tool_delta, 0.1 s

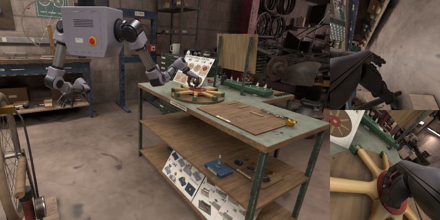R 245 370 1616, 8 99 -11, 100 -8 5, 0, tips 15 35 107, 22 57 110, 5 43 65, -12 41 57, -27 38 52. L -769 564 1594, -18 85 -49, 85 -12 -52, 96, tips 15 12 123, 26 -105 124, 5 -106 125, -16 -106 122, -40 -102 103. Base. Camera 1232, 1 33 94, 100 -4 0

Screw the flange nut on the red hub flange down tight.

R501499501499498559499t502508497i499491495m500501498r500500500l500500500 L500501500500500500500m500500500 B500500500
